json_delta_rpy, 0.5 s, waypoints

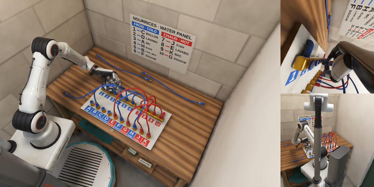R 505 -255 85, -71 -55 -43, 60 -80 3, 1, tips 24 50 155, 26 81 157, 9 64 89, -14 60 80, -31 59 72. Base. Camera -221 -625 1124, 58 14 -80, 24 -97 0

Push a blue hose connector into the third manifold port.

{"arm": {"position": {"x": -1.7, "y": 0.7, "z": -18.6}, "rotation": {"roll": -5.6, "pitch": -3.9, "yaw": 0.2}, "grip": 0.00, "thumb": {"thumb_x": 4.3, "thumb_y": 24.4, "thumb_z": -13.4}, "index": {"index_x": 5.1, "index_y": -22.2, "index_z": -13.7}, "middle": {"middle_x": 0.0, "middle_y": 0.1, "middle_z": 0.0}, "ring": {"ring_x": -0.2, "ring_y": 0.4, "ring_z": -0.3}, "little": {"little_x": 0.9, "little_y": -0.7, "little_z": 0.1}}, "base": {"forward": 0.0, "left": -0.1, "turn_left": 0.0}}
